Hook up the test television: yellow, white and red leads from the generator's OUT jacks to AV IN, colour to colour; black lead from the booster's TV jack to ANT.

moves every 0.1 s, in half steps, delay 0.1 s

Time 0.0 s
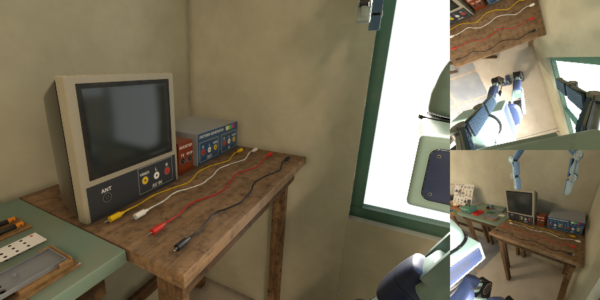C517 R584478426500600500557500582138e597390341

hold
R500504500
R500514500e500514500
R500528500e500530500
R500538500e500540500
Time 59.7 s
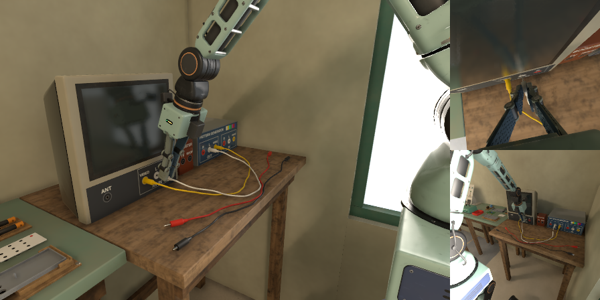C517 R465564417468593519550500586011e543441368

R495498503
hold
R496498501500500502500
hold
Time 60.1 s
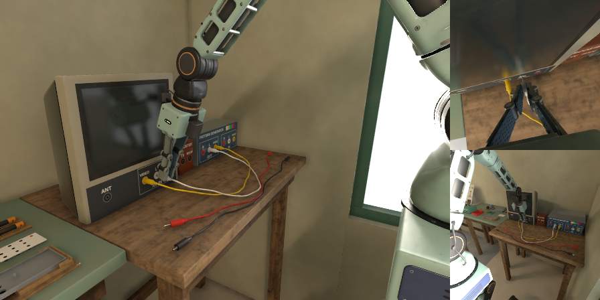C517 R464564418469593519551500586011e542441369

hold
R502498498
R505500497
R505506497
R502510500
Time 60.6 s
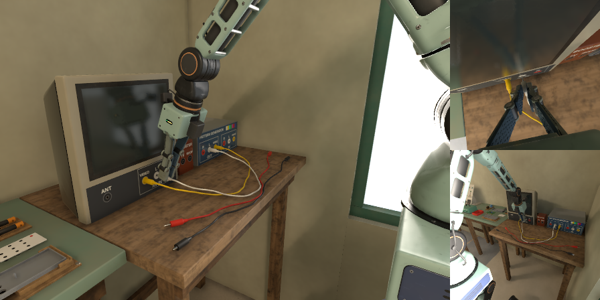C517 R465564417468593519550500586011e543441369

R498508500
R497502503
R495498503
R495498503
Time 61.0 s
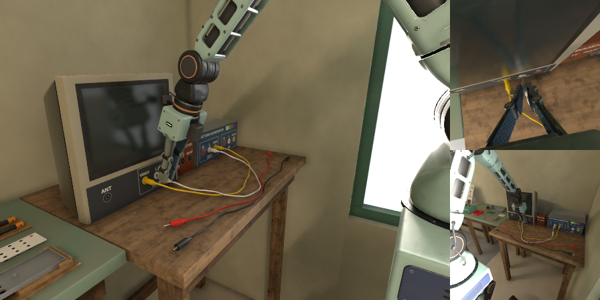C517 R465565418468593519550500586011e542441369

hold
hold
R500500500
R504500499
R506498501
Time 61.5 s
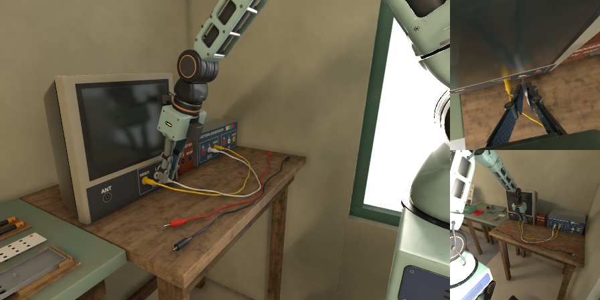C517 R465565418468593519550500586011e542442369

R505494503
R501496504
R497498503
R495500503
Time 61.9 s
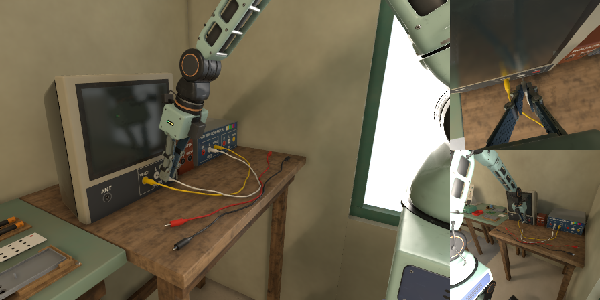C517 R465564418468593519550500586011e543441369

R495500503
hold
hold
R502500502
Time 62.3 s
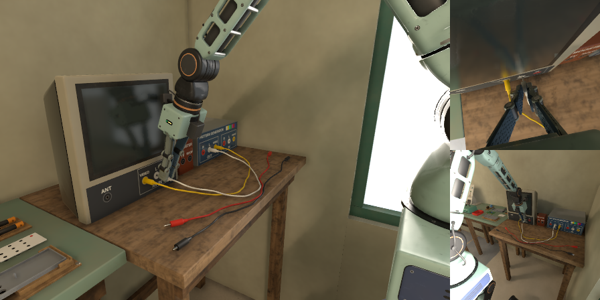C517 R465564418468593519550500586011e543441369

R505502497
R505502493
R498500490
R495498495
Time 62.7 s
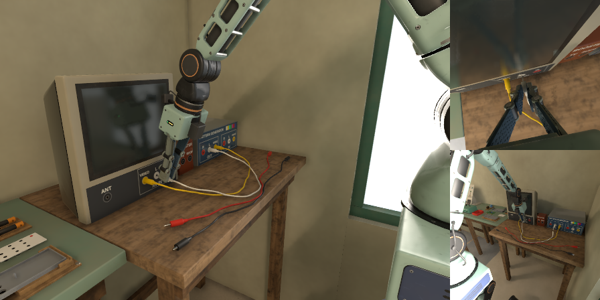C517 R465565417468593519550500586011e543441369

R494500499
R492500502
R493498504
R495498503
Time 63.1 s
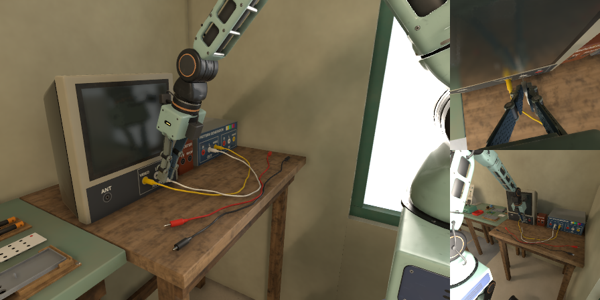C517 R464565417468593519551500586011e542441368

hold
hold
R500498500
R503498497
R505496497
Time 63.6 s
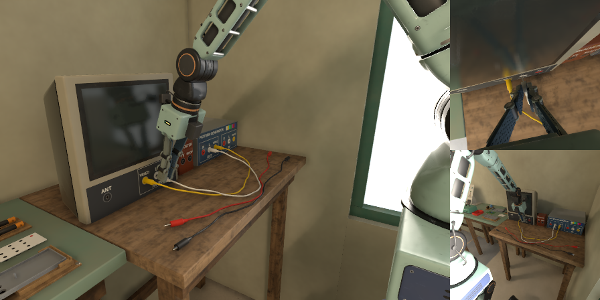C517 R464564417468593519551500586011e542441369

R504494499
R498496502
R495498505
R495500503
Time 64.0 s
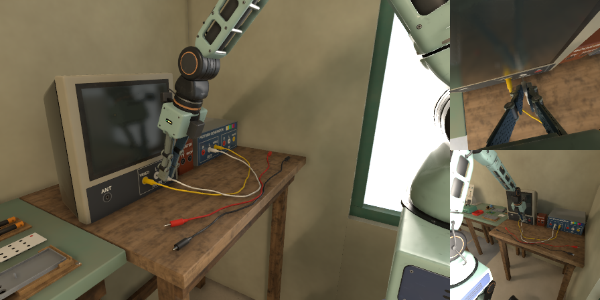C517 R465563417468593519550500586011e543441368

R495498503
hold
hold
R500500500
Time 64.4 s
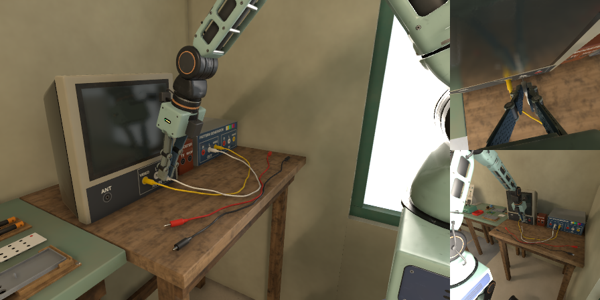C517 R464563417469593519551500586011e543441368

R505500497
R506500501
R505500505
R501500506
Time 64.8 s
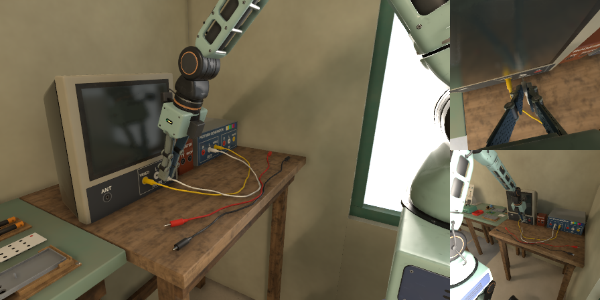C517 R465563417468593519550500586011e543441368

R497500505
R495500505
R495500503
R495498503
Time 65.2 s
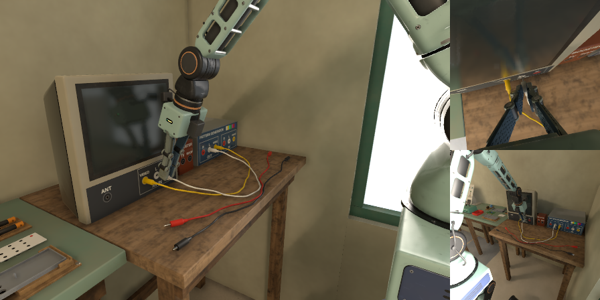C517 R465564418468593519550500586011e543441369

hold
hold
R500500500
R503500497
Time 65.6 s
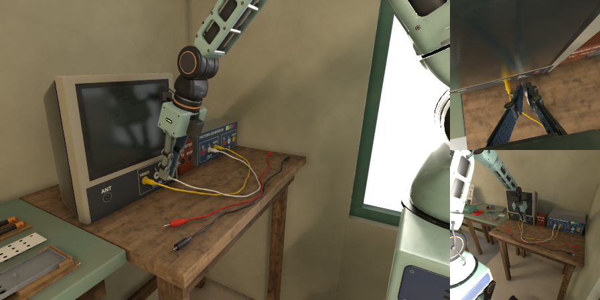C517 R465563418468593519550500586011e543441369

R505502495
R501504496
R496504499
R494502501
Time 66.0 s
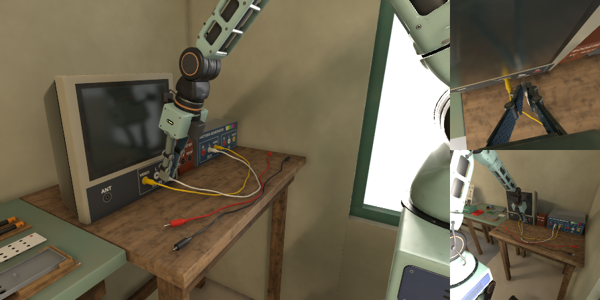C517 R465564417468593519551500586011e543441369

R495500503
R495498503
hold
hold
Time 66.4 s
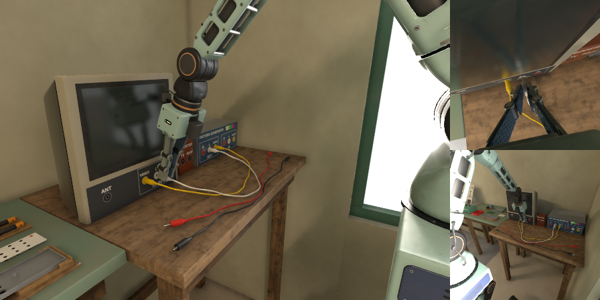C517 R464564418468593519551500586011e542441369

hold
R487498507
R476498513
R471496517
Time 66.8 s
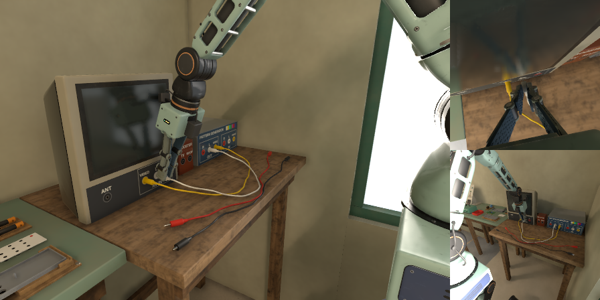C517 R463564419469593519551500586011e542442369

R473494516
R473496516
hold
hold
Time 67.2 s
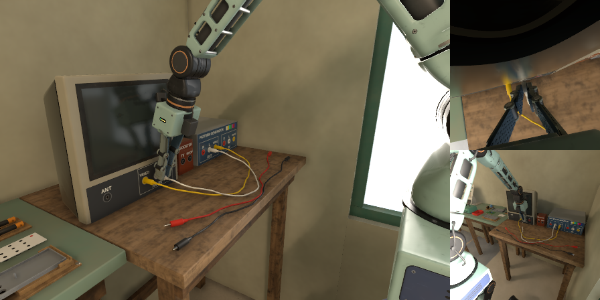C517 R462564419471594517551500586011e540444370

R488498509
R497500503
R502502500
R505502497
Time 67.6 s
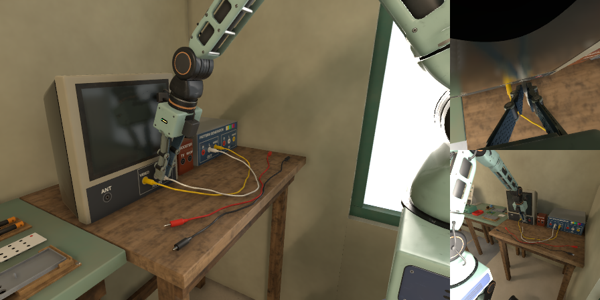C517 R462564419468593519550500586011e541443370

R507502496
hold
hold
R495500503
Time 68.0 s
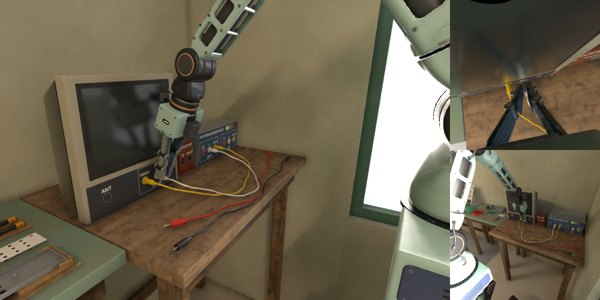C517 R462564419467592520550500586011e542442369

R484498510
R476496513
R471494517
R471494517
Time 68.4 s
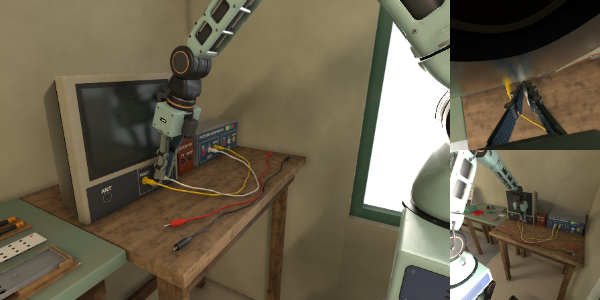C517 R462564419471594517551500586011e540443370

R473496516
hold
hold
R487500507
R497502503
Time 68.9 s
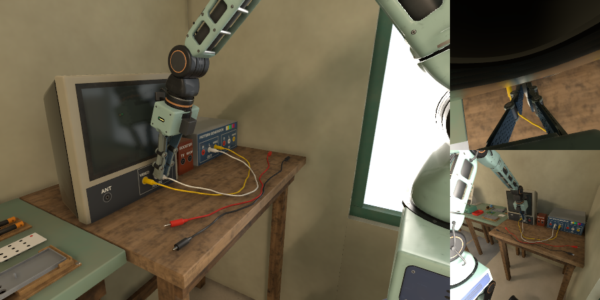C517 R461564420471594517551500586011e539444371

R502504500
R504504499
R504504499
hold
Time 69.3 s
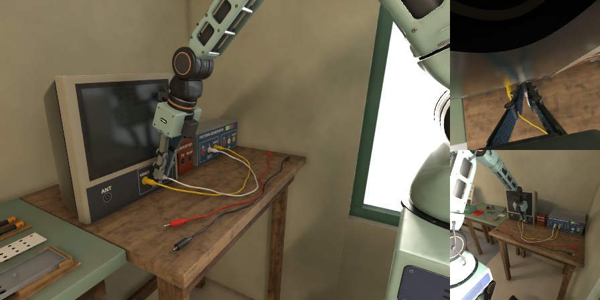C517 R461564420467593519550500586011e541443370

hold
R504504499500500498510
hold
R502502500
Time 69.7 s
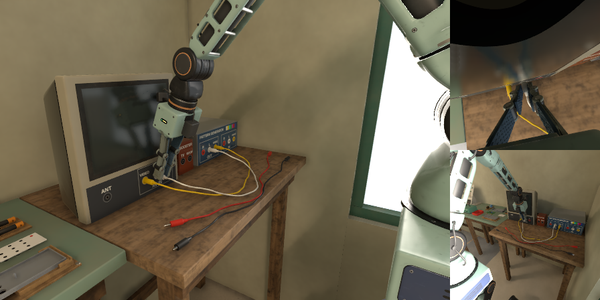C517 R462564419468593519550500586018e541443370

hold
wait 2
R502496500
R505490497
R513480493
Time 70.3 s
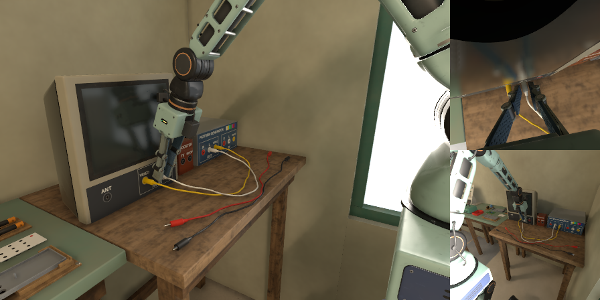C517 R462564419468593519550500586021e541442370

R523470493500502500506
R535462502500508500500
R549462516500516500500
R562472539500526500500
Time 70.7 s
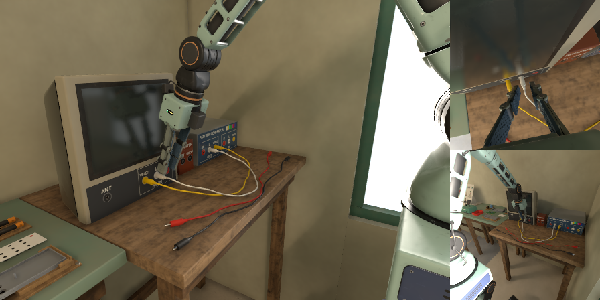C517 R467558419468593520553500585027e547438367

R574486563500536500500
R581496580498544500500
R586498589500550500500
R588500591500550498500
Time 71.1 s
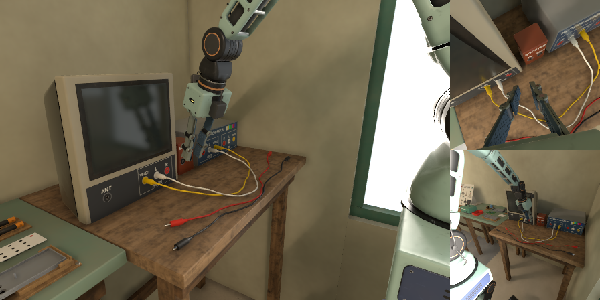C517 R483553431474593527573501568027e553435365

R588502589500550498500e487508507
R588502591500550498500e482512510
R586500591502550500500
R588500593502552500500
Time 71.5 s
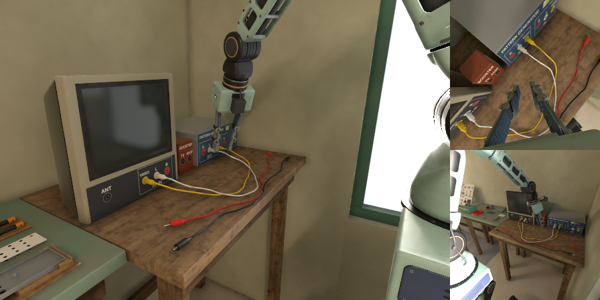C517 R502554450486593534593501536027e551436367

R588500591500550498500
R588500589500550498500
R585502588502548500500
R580506583502544500500
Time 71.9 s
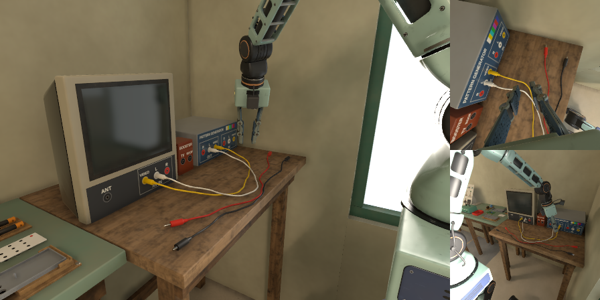C517 R522553470501593537600500498027e547441375

R573512578500540500500
R558522565502528500500
R540530550502516500500
R524530536502508500500
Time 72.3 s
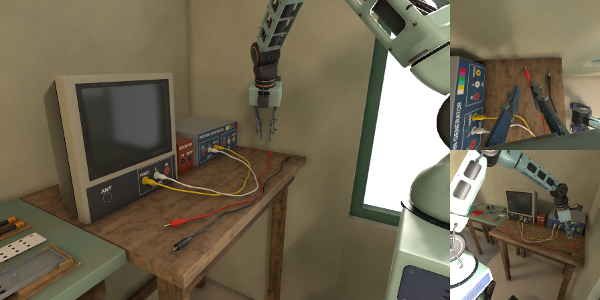C517 R538556487511593535595500469027e543449386

R513530524
R507520513
R502510508
hold
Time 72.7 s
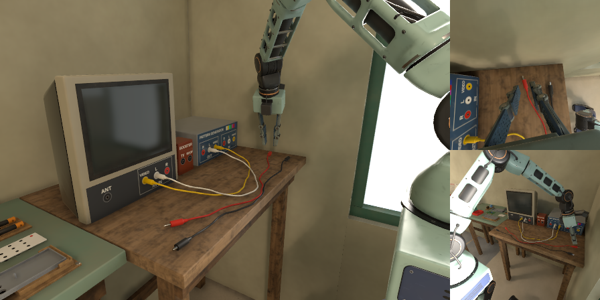C517 R542562493513593535594500466027e542454392

hold
hold
R500506500
R500514502500498500500
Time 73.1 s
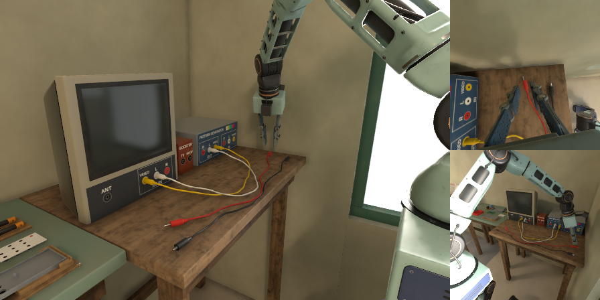C517 R542562493513593536594500466027e542454392

R501528506500496500500
R502538508500496500500
R501538506500496500500
R498530502
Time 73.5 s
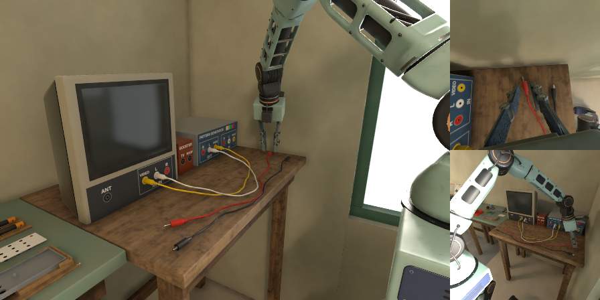C517 R542569494512593535595500468027e542456395

R500518500
R500512500
hold
hold
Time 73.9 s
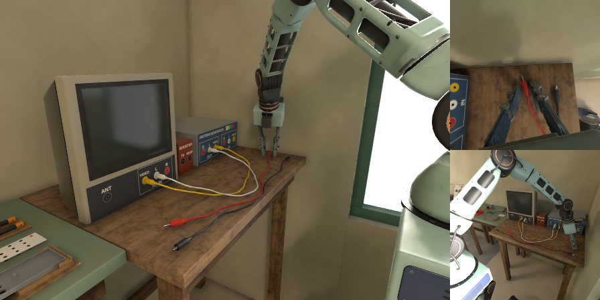C517 R542573494512593536595500469027e541458397

R500504500500500500491
hold
hold
hold
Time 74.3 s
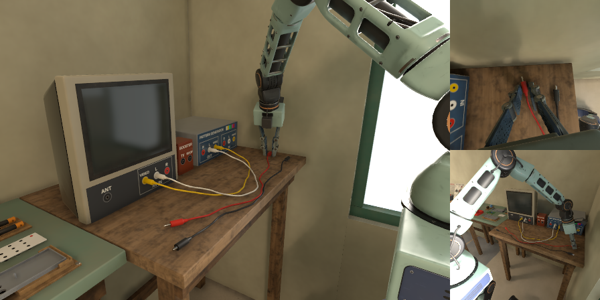C517 R543573494512593536595500469018e541458397

R498504500500500500481
hold
R498502500
hold
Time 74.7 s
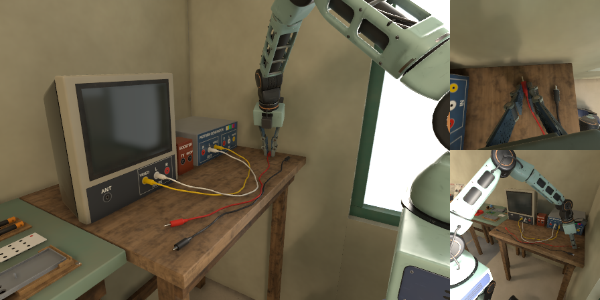C517 R543573494512593536595500469012e541459397

hold
hold
R498498498
R497492497500496500500
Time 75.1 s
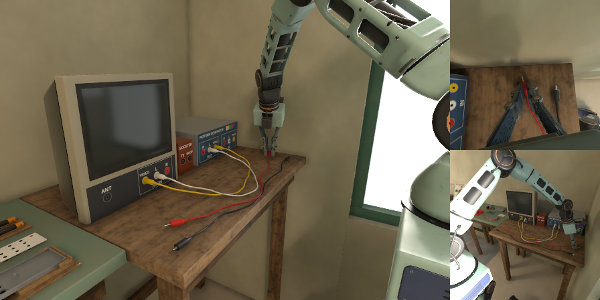C517 R543573494512593536595500469011e541459397

R499474494500490500500
R500450490500484500500
R496428482498478500500
R490412476498470500500
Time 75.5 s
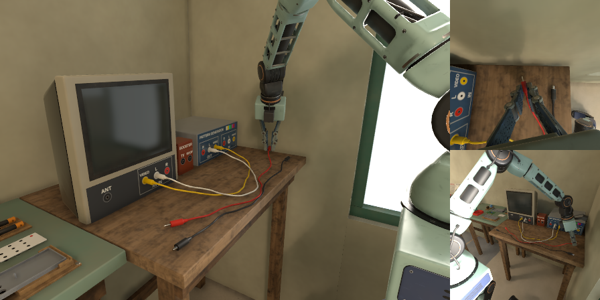C517 R542565493508593537598500478011e544454394

R480414467500460500500
R466430456500452500500
R447452448500444500500
R433470439500436500500
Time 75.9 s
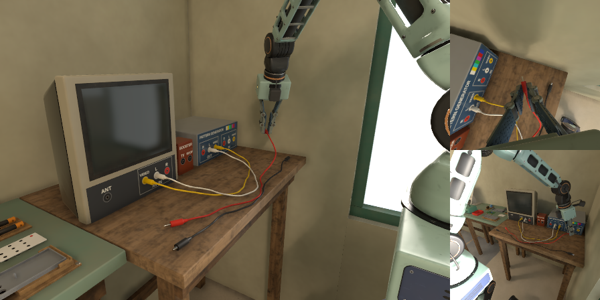C517 R536548484496593538599500510011e556441385

R426490435500436500500
R422508437498438500500
R419526440498440500500
R422542446500446500500
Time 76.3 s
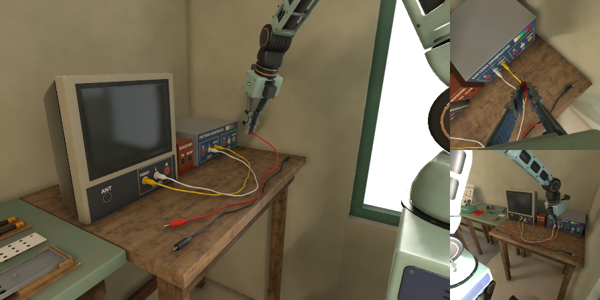C517 R519548471479593531583500556011e564436380

R426552455500452500500
R432556470498458502500
R442552488498466502500
R454544504500476502500
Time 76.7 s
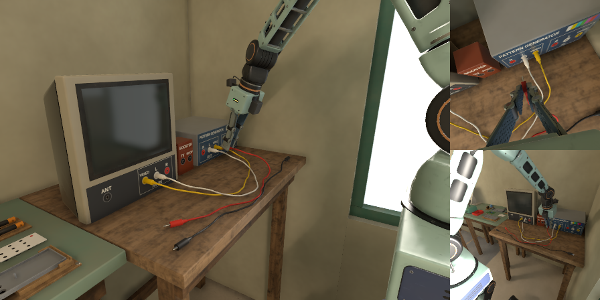C517 R503559462470593522559500581011e562440387

R464530514500486502500
R475518516500494500500
R484506510
R489502505
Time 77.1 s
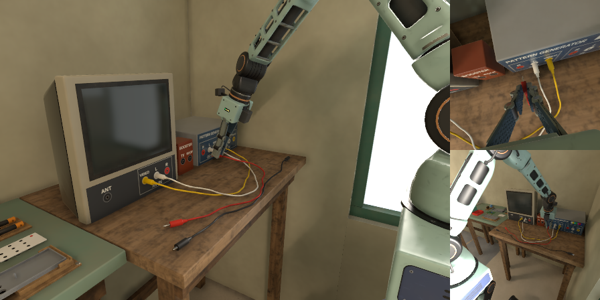C517 R496565465468593519551500586011e559446395

R497500503
hold
hold
hold
R493498506
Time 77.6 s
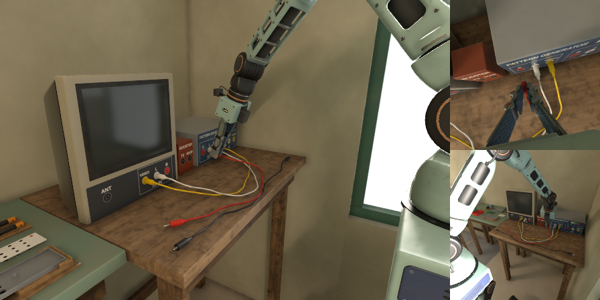C517 R495565466468593519551500586011e558447395

R487498513
R486500511
R489498507
R491498506
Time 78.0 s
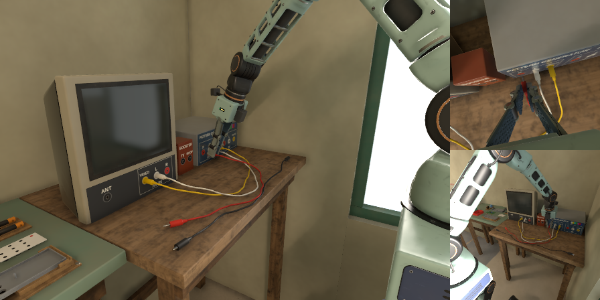C517 R493565468468593519551500586011e556448396

R489500507
R489502507
R491500506
hold
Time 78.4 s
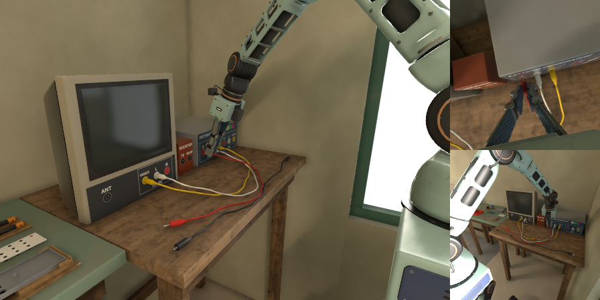C517 R491565469468593519551500586011e555449397

R495500505
R495500503502500502500
hold
hold
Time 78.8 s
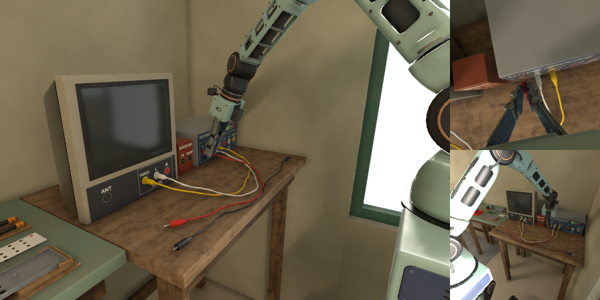C517 R491565469468593519551500586011e555450397

R489498507
R479496509
R477496509
R477496509
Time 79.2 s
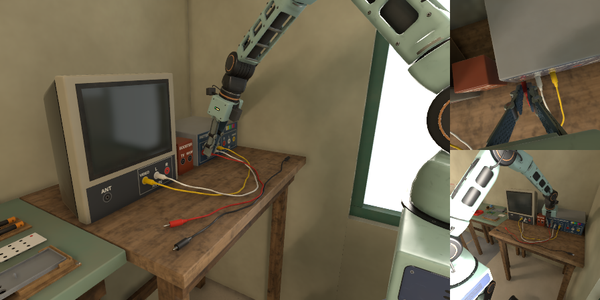C517 R490565469469593518551500586011e554450397

R477496509
hold
hold
hold
R491498504
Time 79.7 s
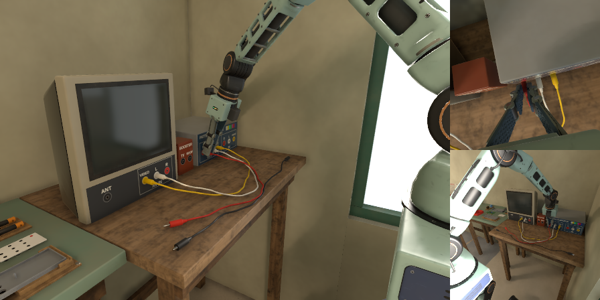C517 R489565470470593518551500586011e553451397

R497500503
R502500500
R505500497
hold
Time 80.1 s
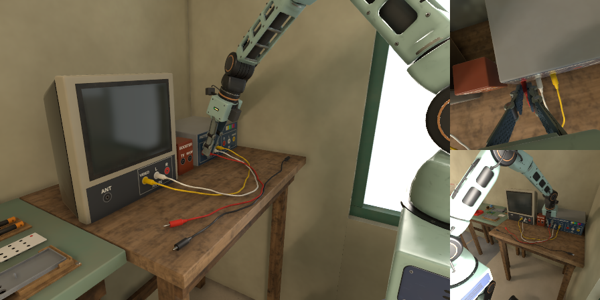C517 R489565470468593519551500586011e554450397

hold
R500500500500500500500
hold
hold
hold
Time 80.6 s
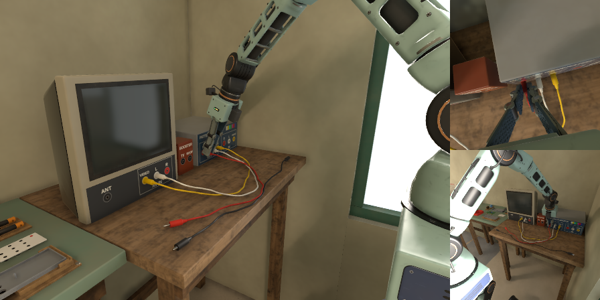C517 R489565470467592520551500586011e554450397

R502500500500500500510
hold
hold
hold
hold
